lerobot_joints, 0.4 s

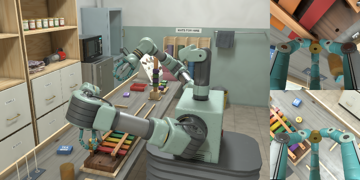R joints 109 65 -68 109 -99 90 -80, 491 -251 299, 53 53 -67, 38 -85 -37, 20, tips 0 -18 146, 17 9 146, -15 8 146. L joints 117 33 -109 109 -99 96 -157, 456 143 93, 0 1 -100, -95 31 0, 20, tips 0 19 145, 16 -9 145, -16 -9 146. Torso joints 252. Base. Camera -51 1041 665, 31 -90 -30, -95 -32 -1
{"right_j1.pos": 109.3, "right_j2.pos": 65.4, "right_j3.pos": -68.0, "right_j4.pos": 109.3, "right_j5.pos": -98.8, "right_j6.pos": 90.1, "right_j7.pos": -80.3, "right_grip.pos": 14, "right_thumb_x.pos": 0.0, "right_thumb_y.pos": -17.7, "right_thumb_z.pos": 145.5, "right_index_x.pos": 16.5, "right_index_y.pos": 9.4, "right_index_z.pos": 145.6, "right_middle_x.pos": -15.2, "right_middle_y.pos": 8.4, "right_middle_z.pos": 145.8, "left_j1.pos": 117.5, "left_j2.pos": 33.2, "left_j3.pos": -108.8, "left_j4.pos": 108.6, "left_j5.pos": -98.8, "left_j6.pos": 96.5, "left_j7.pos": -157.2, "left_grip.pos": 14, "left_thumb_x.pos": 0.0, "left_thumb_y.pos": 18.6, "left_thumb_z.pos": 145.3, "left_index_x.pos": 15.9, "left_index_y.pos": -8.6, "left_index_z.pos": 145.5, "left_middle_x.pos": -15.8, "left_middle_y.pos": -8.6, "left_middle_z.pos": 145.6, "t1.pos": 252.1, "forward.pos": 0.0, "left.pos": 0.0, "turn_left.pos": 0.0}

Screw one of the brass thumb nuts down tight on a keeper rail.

{"right_j1.pos": 109.3, "right_j2.pos": 65.3, "right_j3.pos": -68.0, "right_j4.pos": 109.2, "right_j5.pos": -98.8, "right_j6.pos": 90.1, "right_j7.pos": -80.3, "right_grip.pos": 4, "right_thumb_x.pos": 1.0, "right_thumb_y.pos": -6.9, "right_thumb_z.pos": 140.1, "right_index_x.pos": 1.5, "right_index_y.pos": -0.6, "right_index_z.pos": 136.6, "right_middle_x.pos": -3.2, "right_middle_y.pos": 2.2, "right_middle_z.pos": 139.8, "left_j1.pos": 117.3, "left_j2.pos": 33.1, "left_j3.pos": -108.8, "left_j4.pos": 108.5, "left_j5.pos": -98.9, "left_j6.pos": 96.3, "left_j7.pos": -157.7, "left_grip.pos": 17, "left_thumb_x.pos": 0.0, "left_thumb_y.pos": 21.3, "left_thumb_z.pos": 145.7, "left_index_x.pos": 18.3, "left_index_y.pos": -9.7, "left_index_z.pos": 145.8, "left_middle_x.pos": -18.0, "left_middle_y.pos": -9.7, "left_middle_z.pos": 145.8, "t1.pos": 252.1, "forward.pos": 0.0, "left.pos": 0.1, "turn_left.pos": 0.0}
